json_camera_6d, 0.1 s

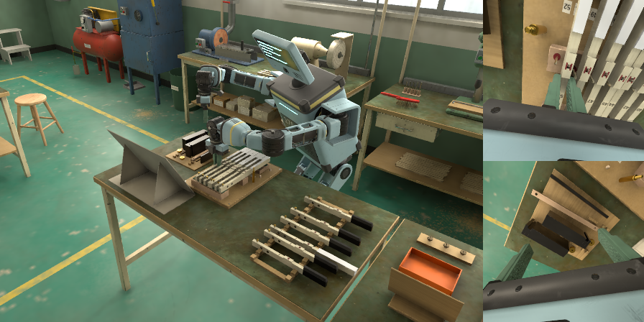R -192 -241 2016, -1 87 50, 10 50 -86, 110. L -119 13 1861, -1 86 50, 77 33 -55, 12. Base. Camera 1032, 1 -86 -50
{"right": {"position": [-0.192, -0.241, 2.016], "rotation": [0.995, -0.038, 0.095, 0.101, 0.498, -0.861], "gripper": 0.110}, "left": {"position": [-0.119, 0.013, 1.861], "rotation": [0.638, -0.381, 0.669, 0.770, 0.328, -0.547], "gripper": 0.012}, "base": [0.000, 0.000, 0.000]}

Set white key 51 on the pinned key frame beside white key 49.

{"right": {"position": [-0.192, -0.241, 2.016], "rotation": [0.995, -0.037, 0.096, 0.102, 0.496, -0.862], "gripper": 0.110}, "left": {"position": [-0.119, 0.013, 1.861], "rotation": [0.638, -0.381, 0.669, 0.770, 0.328, -0.547], "gripper": 0.022}, "base": [0.000, 0.000, 0.000]}
